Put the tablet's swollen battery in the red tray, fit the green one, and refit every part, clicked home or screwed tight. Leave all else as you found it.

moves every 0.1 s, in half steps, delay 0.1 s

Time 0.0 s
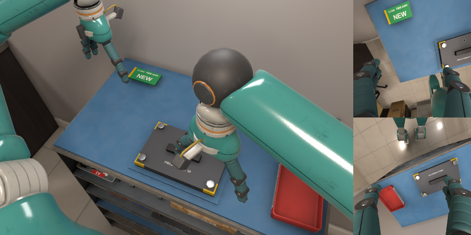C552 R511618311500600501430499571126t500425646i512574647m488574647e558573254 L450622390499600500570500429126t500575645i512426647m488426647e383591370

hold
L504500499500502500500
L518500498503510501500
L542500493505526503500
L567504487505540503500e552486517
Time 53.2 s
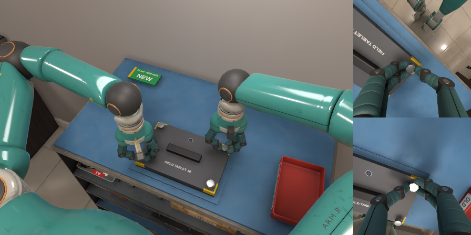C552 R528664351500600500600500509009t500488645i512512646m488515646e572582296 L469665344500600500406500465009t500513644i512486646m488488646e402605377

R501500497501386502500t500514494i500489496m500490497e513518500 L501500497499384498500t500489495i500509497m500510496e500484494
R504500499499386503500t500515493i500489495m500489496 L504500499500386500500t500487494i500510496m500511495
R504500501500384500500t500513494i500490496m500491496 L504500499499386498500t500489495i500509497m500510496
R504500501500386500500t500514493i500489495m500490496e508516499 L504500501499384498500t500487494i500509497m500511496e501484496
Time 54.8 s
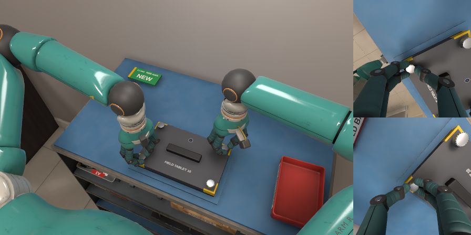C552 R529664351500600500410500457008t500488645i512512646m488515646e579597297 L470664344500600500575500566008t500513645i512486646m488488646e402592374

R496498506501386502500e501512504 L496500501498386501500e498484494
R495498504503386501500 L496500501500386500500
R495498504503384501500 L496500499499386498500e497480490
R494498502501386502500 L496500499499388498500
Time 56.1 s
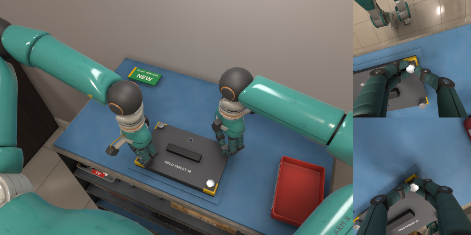C552 R528664352500600500551499414008t500488645i512512646m488515646e580603299 L469664345500600500428500569009t500513645i512486646m488488646e402586371

R500498500500528500500t500498500i500502500m500502500 L500500500500530500500t500502500i500498500m500498500
R500500500500558500500t500497500i500503500m500503500 L500500500500558500500t500503500i500497500m500496500
R500500500500586500500t500496500i500504500m500504500e499488496 L500500500500586500500t500504500i500496500m500495500e499508503
R502500499500604500500t500494500i500506500m500504500 L501500502500606500500t500505500i500495500m500493500
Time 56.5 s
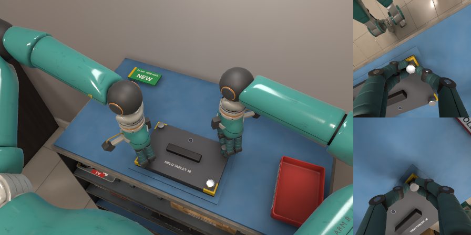C552 R528664352500600500522500402014t500485645i512515647m488519647e580603299 L470664345500600500453500588015t500516645i512483646m488485646e402587371

R502500499500614500500i500506500m500502500 L503500501503612501500i500498500m500495500
R502502499499616498500m500499500e497484497 L504500501503614501500m500497500e505516509
R504502499497614499500t500498501i500501500m500499500 L504500499500616500500
R501498497500614500500 L502500499500616500500e501510504
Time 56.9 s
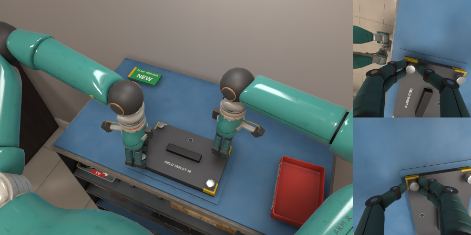C552 R529663352501600500440500420024t500480645i512521647m488521647e579600298 L470664345500600500536500593023t500520645i512480646m488480646e402590373

R501500497500614500500 L502500499503614501500
R501500497500614500500e496482495 L503500497503614501500
R501500497499616498500 L501500496500614500500
R499500496499616498500 L499500498500614500500e499514504
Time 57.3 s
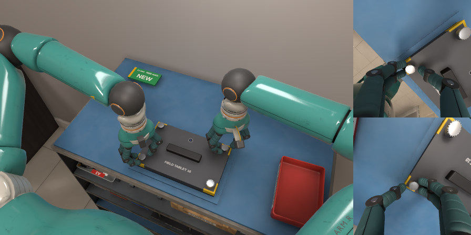C552 R529664351500600500400500494024t500479646i512520647m488520647e579597297 L471664344500600500595500532023t500521645i512480646m488480646e403593374

R497500497500614500500 L499500498501616502500
R499500498500614500500e495484497 L499500496501616502500
R499502498500616500500 L499500498500616500500
R496500499500616500500 L497500499500614500500e499512503
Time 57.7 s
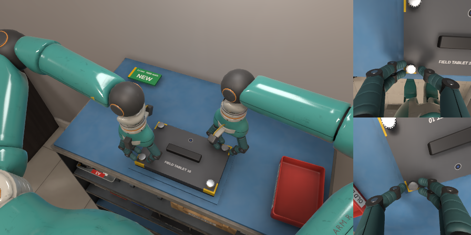C552 R529664351500600500431500573024t500479646i512520647m488520647e578593297 L470664343500600500585500448023t500521645i512480646m488480646e403597375

R497500499499616498500e493482498 L497500499503614501500
R497500499499614498500 L497500499502614499500
R496500499500614500500e489478499 L497500499500616500500
R496500501500614500500 L496502501501614502500
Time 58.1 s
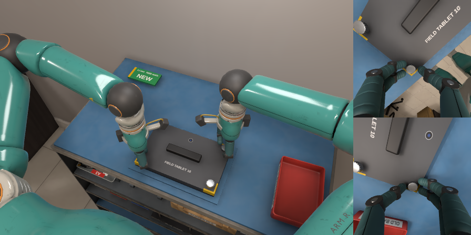C552 R528664350500600500512500599024t500479646i512520647m488520647e576590296 L470664343501600500515500401023t500521645i512480646m488480646e402600376

R498500501499614498500 L498500501501614502500
R498500501499616498500e489482499 L498500501501616502500e499510504
R499500503500616500500 L496500501501616502500
R499500503500614500500t500505500i500496500m500496500e487480500 L496500501500614500500t500497500i500503500m500504500
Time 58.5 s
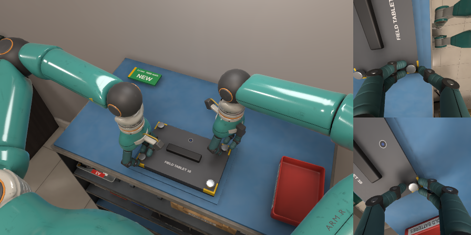C552 R528663351500600500584500554024t500479646i512520647m488520647e574586297 L469664343500600500433500425023t500521645i512480646m488480646e402603377

R499500503499614498500t500506500i500495500m500495500 L499500503500616500500t500496500
R499500503499610498500t500506500i500495500m500495500 L499500504501610502500i500504500m500505500e501514504
R501500502502596499500t500506500i500495500m500495500 L501500502501594502500t500496500i500504500m500505500
R501502502501574497500t500506500i500498500m500499500 L501500502500574500500t500496500i500501500m500505500
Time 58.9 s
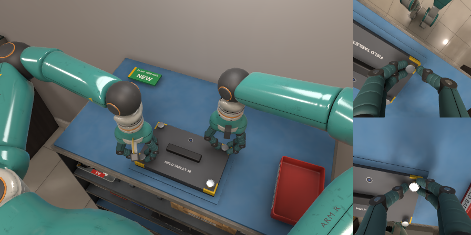C552 R528663351500600500596500473014t500485646i512516647m488517647e571581297 L469664344500600500400500500016t500517645i512483646m488484646e402607378

R500502500499540498500t500504500i500501500 L500502500500542500500t500496500i500498500m500505500
R500500500498508501500t500506497i500495498m500494498 L500500500500508500500t500496500m500499500
R500502500498472501500t500511494i500490496m500488495e502506499 L499500498500472500500t500498499i500502499m500502499e499490498
R499502498500442500500 L499500498500442500500t500493497i500508498m500507497
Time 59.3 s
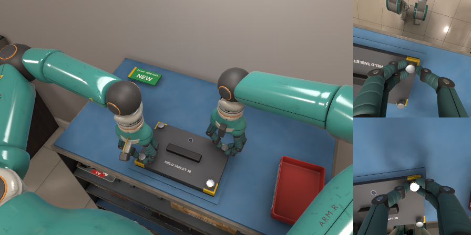C552 R527663352500600500588500453011t500488646i512515647m488516647e570580297 L469664344500600500402500522012t500514645i512482646m488486647e402608378

R501500497501414502500e510514499 L499500498500414500500t500488494i500512496m500512495
R501498497501394502500t500511495i500490497m500489496 L501500497499394498500t500491496i500508498m500510496
R501498497501386502500t500512495i500491497 L501500497499386498500t500490496i500508498m500509497e501484496
R501498497501386502500t500514493i500490496m500488496e512518498 L501500497499386498500t500489495m500510497
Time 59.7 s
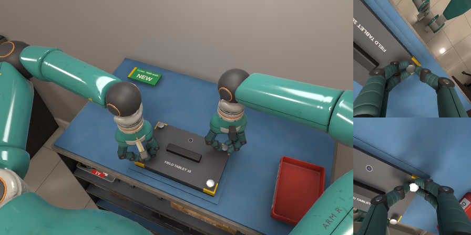C552 R527664351500600500598500520009t500488645i512513646m488515646e572583296 L469664344500600500411500455009t500513645i512485646m488488646e402606377

R502498499500386500500t500515493 L503500497500386500500t500487494i500510497m500511496
R504498499500386500500 L504500499498386501500i500510496e503482497
R504498501501384502500i500490496 L504500499497384499500
R504498501501384502500e510516499 L504500501499384498500
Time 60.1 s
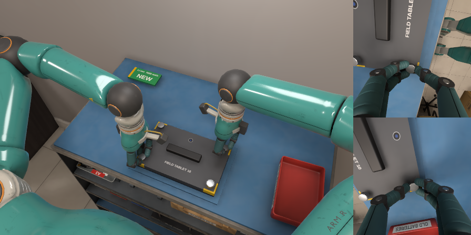C552 R528664350501600500548500588009t500488645i512513646m488514646e575587297 L469664343500600500477500403008t500513645i512486646m488488646e402602377

R505498503501386502500 L504500501499386498500
R503498503501386502500e508516499 L505500503500384500500e503482497
R504498505501386502500 L503500503500384500500
R504498505501386502500e506514500 L503500503499386498500
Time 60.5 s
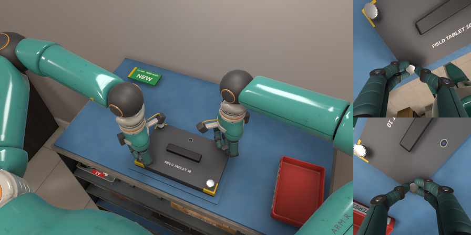C552 R528664350500600500463500593009t500488645i512513646m488514646e577591296 L470664343500600500560500420008t500513645i512486646m488488646e403599376

R502498506501386502500 L502500506499386498500
R502498508503384501500e505514503 L502498506500384500500e500482494
R502498508503384501500e503512503 L502500506500384500500
R500498506500386500500e502514506 L499500504499386498500
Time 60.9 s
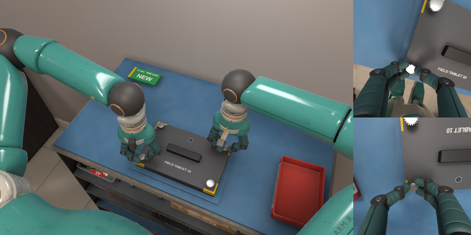C552 R529664350500600500405500531009t500488645i512513646m488514646e578595296 L471664344500600500600500495008t500513645i512486646m488488646e403596375

R498498507500386500500 L499500504499386498500
R498498507501384502500e501512504 L497500505500384500500e496484495
R498498507501384502500 L497500503500384500500
R496498506501386502500 L497500503499386498500
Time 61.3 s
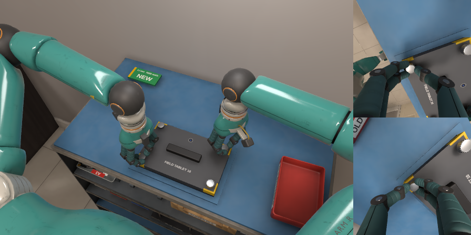C552 R529664351500600500415500447009t500488645i512513646m488514647e579598297 L470664344500600500568500574008t500513645i512486646m488488646e402592374

R496498506501386502500e501510504 L497500503497386499500e495480491
R495498504503386501500 L496500501498386501500
R494498502503384501500 L496500499500384500500
R496498501500388500500e499508504 L496500499500388500500
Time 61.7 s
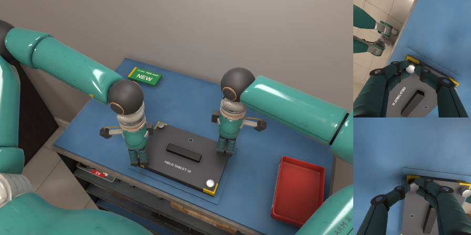C552 R529664352500600500475500403008t500488645i512513646m488515647e580601298 L470664345500600500498500600008t500513645i512486646m488488646e402588372

R496498501500404500500 L496500499499406498500
R498498501500426500500 L497500499499426498500
R500498500500460500500 L497500499500458500500
R500498500502486499500 Lt500488495i500508497m500509497
